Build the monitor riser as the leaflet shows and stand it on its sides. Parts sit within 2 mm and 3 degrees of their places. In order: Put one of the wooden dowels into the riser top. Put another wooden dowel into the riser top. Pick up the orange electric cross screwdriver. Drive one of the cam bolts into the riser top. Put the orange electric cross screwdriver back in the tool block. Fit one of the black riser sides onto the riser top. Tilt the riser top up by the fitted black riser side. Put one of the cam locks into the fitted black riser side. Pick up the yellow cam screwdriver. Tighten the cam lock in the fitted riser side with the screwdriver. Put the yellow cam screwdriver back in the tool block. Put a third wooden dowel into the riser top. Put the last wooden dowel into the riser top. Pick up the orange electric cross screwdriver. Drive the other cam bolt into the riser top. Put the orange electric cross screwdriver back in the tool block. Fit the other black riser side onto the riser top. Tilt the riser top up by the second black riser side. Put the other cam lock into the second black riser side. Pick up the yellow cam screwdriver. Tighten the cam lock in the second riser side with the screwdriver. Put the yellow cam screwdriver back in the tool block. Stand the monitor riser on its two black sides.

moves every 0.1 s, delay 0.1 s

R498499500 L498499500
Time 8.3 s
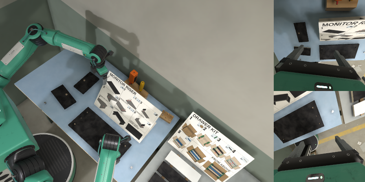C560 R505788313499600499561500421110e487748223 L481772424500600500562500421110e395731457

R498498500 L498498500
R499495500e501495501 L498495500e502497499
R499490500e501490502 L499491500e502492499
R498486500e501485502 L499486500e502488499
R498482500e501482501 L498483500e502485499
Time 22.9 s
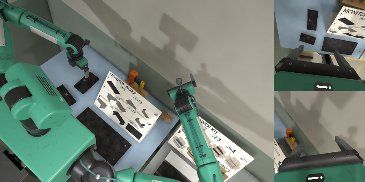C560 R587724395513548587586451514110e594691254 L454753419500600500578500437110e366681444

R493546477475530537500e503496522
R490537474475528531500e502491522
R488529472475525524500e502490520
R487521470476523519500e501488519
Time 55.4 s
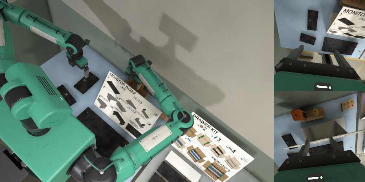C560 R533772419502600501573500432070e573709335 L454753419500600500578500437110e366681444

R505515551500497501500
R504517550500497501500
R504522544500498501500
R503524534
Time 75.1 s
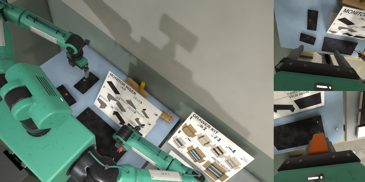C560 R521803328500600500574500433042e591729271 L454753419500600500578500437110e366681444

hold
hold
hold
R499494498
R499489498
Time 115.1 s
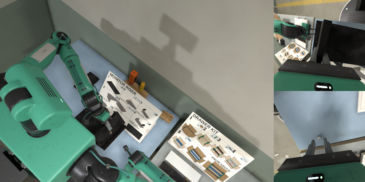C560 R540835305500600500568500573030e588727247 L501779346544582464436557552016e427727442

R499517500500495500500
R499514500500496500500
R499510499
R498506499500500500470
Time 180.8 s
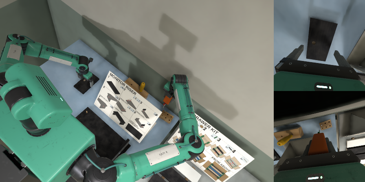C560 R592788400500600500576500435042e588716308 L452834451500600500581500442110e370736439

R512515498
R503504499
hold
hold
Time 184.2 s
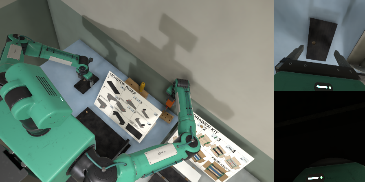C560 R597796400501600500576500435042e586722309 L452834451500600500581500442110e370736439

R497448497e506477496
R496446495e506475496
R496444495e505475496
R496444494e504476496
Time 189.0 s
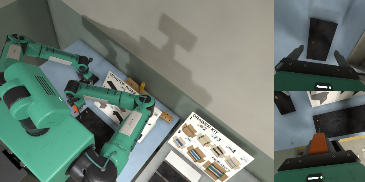C560 R453797381500600499576500435042e541727356 L452834451500600500581500442110e370736439

R500502498
R501502498
hold
R501502499
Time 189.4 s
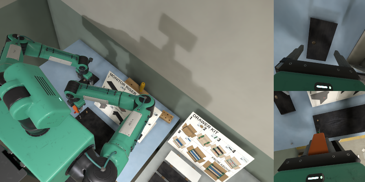C560 R452797381500600500576500435042e541728356 L452833451500600500581500442110e370736439

hold
hold
hold
hold
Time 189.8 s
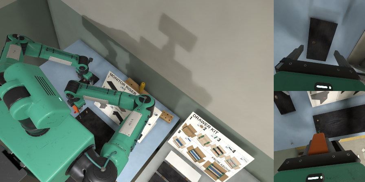C560 R452797381500600500576500435042e541728356 L452834451500600500581500442110e370736439

hold
hold
hold
hold
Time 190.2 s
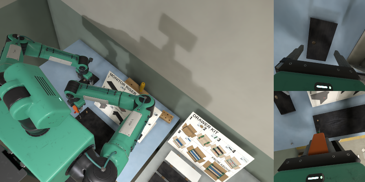C560 R452797381500600500576500435042e541728356 L452834451500600500581500442110e370736439

hold
hold
hold
hold
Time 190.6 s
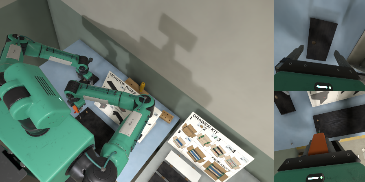C560 R452797381500600500576500435042e541728356 L452834451500600500581500442110e370736439

hold
hold
hold
hold
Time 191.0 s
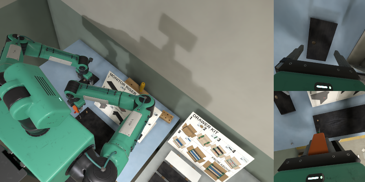C560 R452797381500600499576500435042e541728356 L452834451500600500581500442110e370736439

hold
hold
hold
hold
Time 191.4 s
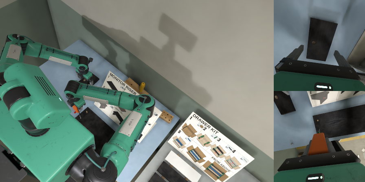C560 R452797381500600500576500435042e541728356 L452833451500600500581500442110e370736439

hold
hold
hold
hold
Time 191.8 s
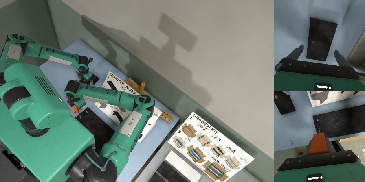C560 R452797381500600500576500435042e541728356 L452833451500600500581500442110e370736439

hold
hold
hold
hold
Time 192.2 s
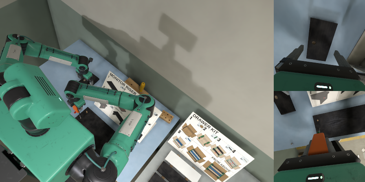C560 R452797381500600499576500435042e541728356 L452833451500600500581500442110e370736439

hold
hold
hold
hold
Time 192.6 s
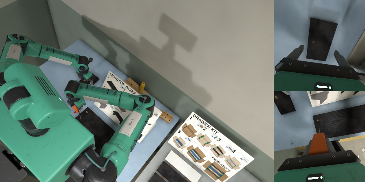C560 R452797381500600499576500435042e541728356 L452833451500600500581500442110e370736439

hold
hold
hold
hold
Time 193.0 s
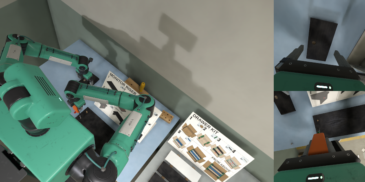C560 R452797381500600499576500435042e541728356 L452833451500600500581500442110e370736439

hold
hold
hold
hold
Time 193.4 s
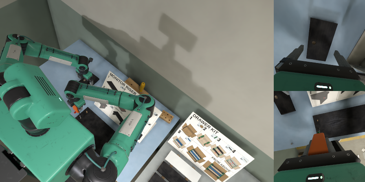C560 R452797381500600499576500435042e541728356 L452833451500600500581500442110e370736439

hold
hold
hold
hold
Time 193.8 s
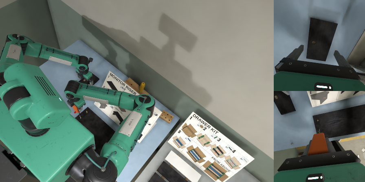C560 R452797381500600499576500435042e541728356 L452833451500600500581500442110e370736439

hold
hold
hold
hold
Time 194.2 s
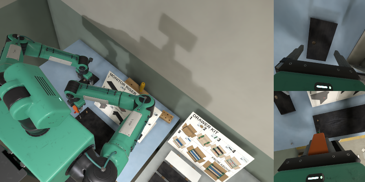C560 R452797381500600499576500435042e541728356 L452833451500600500581500442110e370736439

hold
hold
hold
hold
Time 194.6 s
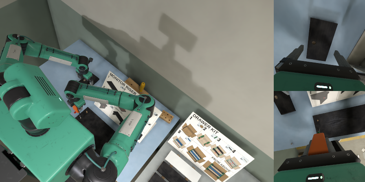C560 R452797381500600499576500435042e541728356 L452833451500600500581500442110e370736439

hold
hold
hold
R501500498
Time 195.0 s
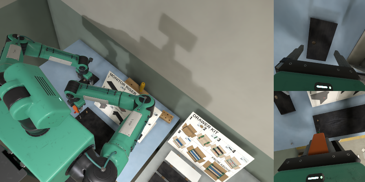C560 R452797381500600499576500435042e541728356 L452833451500600500581500442110e370736439

R501498498
R500495499
R500493499
R499494497
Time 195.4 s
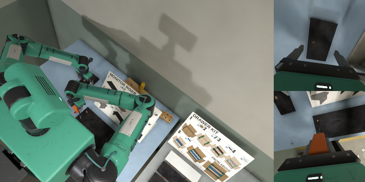C560 R453796381500600499576500435042e541728356 L452834451500600500581500442110e370736439

R500498497
R500501497
R500502498
R500502499
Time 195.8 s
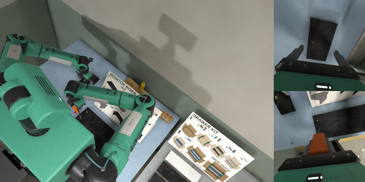C560 R453797381500600500576500435042e541728356 L452833451500600500581500442110e370736439

R500502499
R500501498
hold
hold
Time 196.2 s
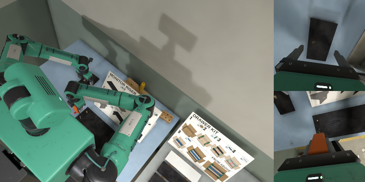C560 R453798381500600499576500435042e541729356 L452833451500600500581500442110e370736439

hold
hold
hold
R501499498
hold
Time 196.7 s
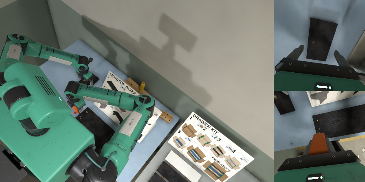C560 R453798381500600500576500435042e541729356 L452834451500600500581500442110e370736439

hold
hold
R500500499
R500503499
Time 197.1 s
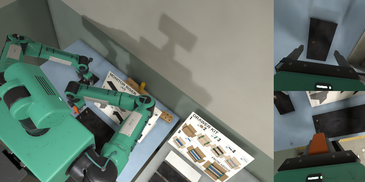C560 R453798381500600500576500435042e541729356 L452833451500600500581500442110e370736439

R500505498
R501506498
R501507499
R501507499
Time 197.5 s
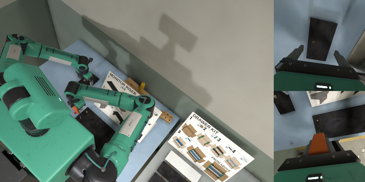C560 R453798381500600500576500435042e541729356 L452833451500600500581500442110e370736439

hold
R501508498
hold
hold
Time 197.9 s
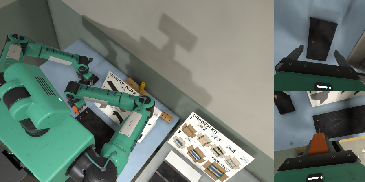C560 R453798381500600500576500435042e541729356 L452834451500600500581500442110e370736439

hold
R501507498
R501507497
R501507497
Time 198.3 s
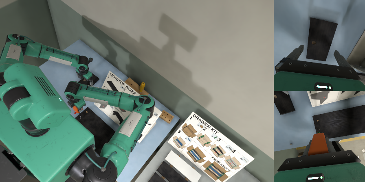C560 R453799381500600500576500435042e541729356 L452834451500600500581500442110e370736439

hold
R501507498
R501507498
hold
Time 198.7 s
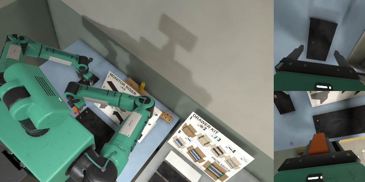C560 R453799381500600500576500435042e541729356 L452833451500600500581500442110e370736439

R501507498
hold
R501507498
R501508497
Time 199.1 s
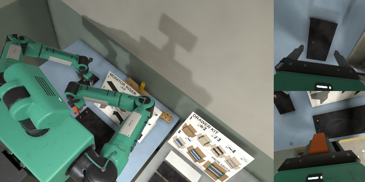C560 R453799381500600500576500435042e541729356 L452833451500600500581500442110e370736439

hold
hold
R501508498
hold
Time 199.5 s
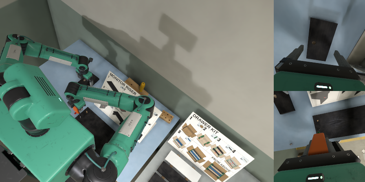C560 R453799381500600500577500436042e541730356 L452833451500600500581500442110e370736439

R501508498
hold
R501508498
hold
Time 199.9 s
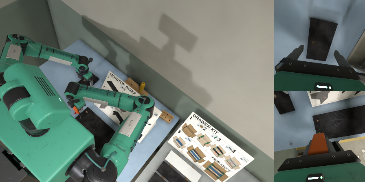C560 R453800381500600500577500436042e540730356 L452833451500600500581500442110e370736439

R501508497
R501509497
hold
hold
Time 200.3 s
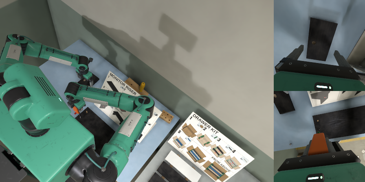C560 R452800381500600500577500436042e540730356 L452833451500600500581500442110e370736439

R502509498
hold
hold
hold
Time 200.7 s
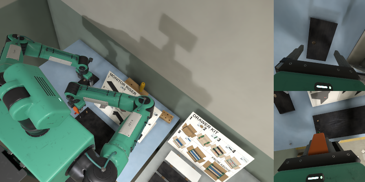C560 R453800381500600500577500436042e541730356 L452833451500600500581500442110e370736439

R501503498
R500494498500501500500e501496501
R500477499e502486504
R501460501500499500500e503477506
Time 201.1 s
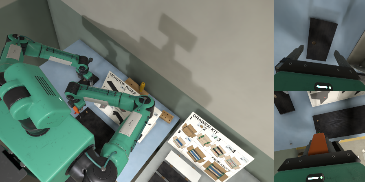C560 R453798381500600500577500436042e541729356 L452834451500600500581500442110e370736439

R503453510e503474506
R505452521e500473507
R506454530e499474507
R507457533e497475507
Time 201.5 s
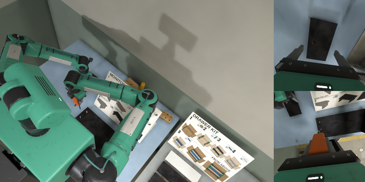C560 R454779388500600500577500436042e542719358 L452833451500600500581500442110e370736439

R509457534
R508457533
R508457533
R508458533
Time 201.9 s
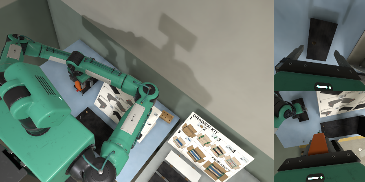C560 R458759405500600500577500436042e540706362 L452833451500600500581500442110e370736439

R509458533
R511459534
R515462535500501500500
R521466536e489479505
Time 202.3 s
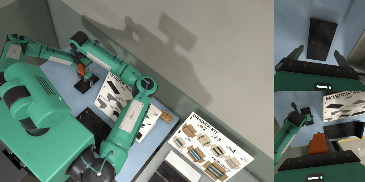C560 R461744419500600499577500436042e536699364 L452833451500600500581500442110e370736439

R528474536e492481503
R534481536e495487501
R540490533e498495500
R544499530e500499499
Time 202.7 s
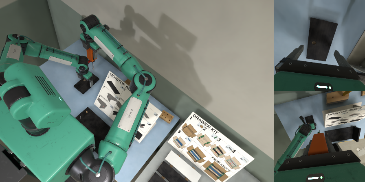C560 R475734437499600499576500436042e533691365 L452833451500600500581500442110e370736439

R547510524e503504499
R547517519e506509497
R546525512501501500500e510513497
R544531506
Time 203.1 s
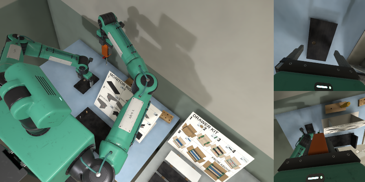C560 R495742447499600499576500435042e537694363 L452834451500600500581500442110e370736439

R541535501
R539538497
R537537496
R537538496
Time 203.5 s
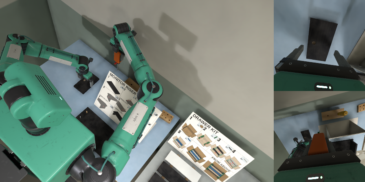C560 R510756448499600500576500435042e543701361 L452834451500600500581500442110e370736439

R537538496
R538538496e507517494
R538538495
R536537496500501500500
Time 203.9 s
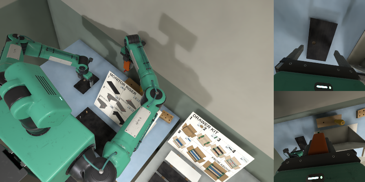C560 R526773447499600499576500435042e548710357 L452834451500600500581500442110e370736439

R526537496
R515533497
R506519497
R501505498
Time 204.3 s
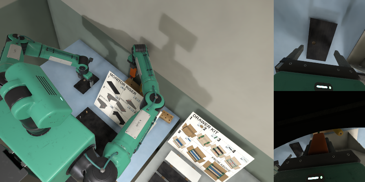C560 R536789447499600499575500434042e548719355 L452834451500600500581500442110e370736439

hold
hold
R500497498
hold
R500497498
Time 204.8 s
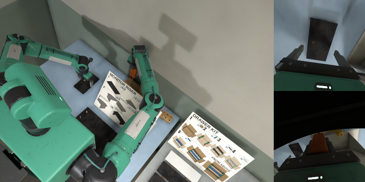C560 R536789447499600499575500434042e548719355 L452834451500600500581500442110e370736439

hold
hold
R499502497
R499507496
R499508497
